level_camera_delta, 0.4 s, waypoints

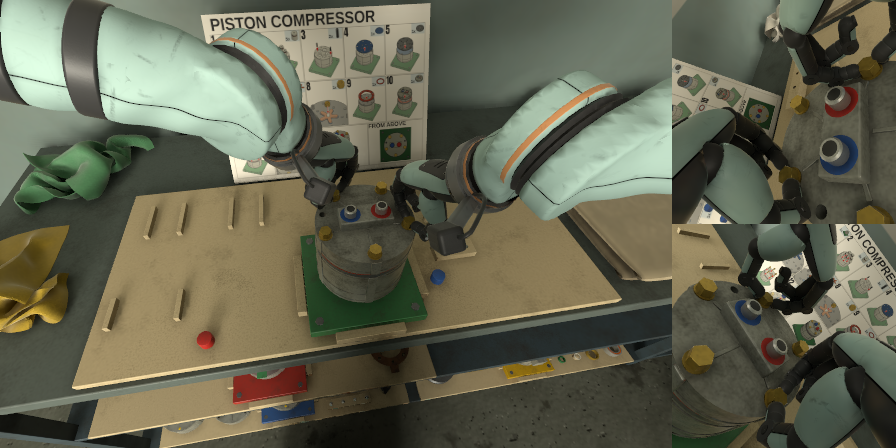R 93 300 243, 0 100 0, -43 0 90, 3, tips 15 26 90, 15 48 91, 5 37 61. L -2 300 289, 0 100 0, -62 -1 -78, 4, tips 14 -26 90, 15 -49 90, 6 -36 61. Base. Head -1 37. Camera 460, 0 78 63, 100 0 0

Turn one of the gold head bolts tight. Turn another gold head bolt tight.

R499500499499594500497t501506498i501493497m500500496 L501500502500595500496t501493497i500504499m500500495 B500500500
